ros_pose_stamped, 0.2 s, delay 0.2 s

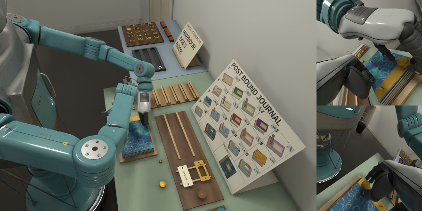R 418 -59 62, 3 -14 -99, -20 97 -14, 31, tips 15 24 124, 22 70 125, 4 70 125. L 507 -99 55, -3 -22 -98, 17 96 -22, 0, tips 21 -44 80, 17 -49 125, 6 -44 75. Base. Camera 425 -648 781, 17 65 -74, 97 -25 1
right_pose: {position: {x: 0.4182, y: -0.0585, z: 0.0620}, orientation: {x: -0.100, y: 0.992, z: -0.070, w: 0.007}}
right_gripper: {position: 0.0311}
right_thumb: {thumb_x: 0.0146, thumb_y: 0.0237, thumb_z: 0.1241}
right_index: {index_x: 0.0215, index_y: 0.0698, index_z: 0.1255}
right_middle: {middle_x: 0.0038, middle_y: 0.0698, middle_z: 0.1249}
left_pose: {position: {x: 0.5074, y: -0.0989, z: 0.0551}, orientation: {x: -0.085, y: -0.990, z: 0.109, w: 0.006}}
left_gripper: {position: 0.0000}
left_thumb: {thumb_x: 0.0214, thumb_y: -0.0440, thumb_z: 0.0802}
left_index: {index_x: 0.0170, index_y: -0.0487, index_z: 0.1246}
left_middle: {middle_x: 0.0058, middle_y: -0.0438, middle_z: 0.0748}
base: {forward: 0.0000, left: 0.0000, turn_left: 0.000}

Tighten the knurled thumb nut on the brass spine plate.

right_pose: {position: {x: 0.4184, y: -0.0579, z: 0.0583}, orientation: {x: -0.256, y: 0.967, z: 0.010, w: -0.004}}
right_gripper: {position: 0.0225}
right_thumb: {thumb_x: 0.0147, thumb_y: 0.0277, thumb_z: 0.1241}
right_index: {index_x: 0.0215, index_y: 0.0648, index_z: 0.1255}
right_middle: {middle_x: 0.0038, middle_y: 0.0658, middle_z: 0.1249}
left_pose: {position: {x: 0.5069, y: -0.0969, z: 0.0493}, orientation: {x: -0.085, y: -0.991, z: 0.105, w: 0.008}}
left_thumb: {thumb_x: 0.0214, thumb_y: -0.0441, thumb_z: 0.0801}
left_index: {index_x: 0.0169, index_y: -0.0455, index_z: 0.1237}
left_middle: {middle_x: 0.0058, middle_y: -0.0438, middle_z: 0.0747}
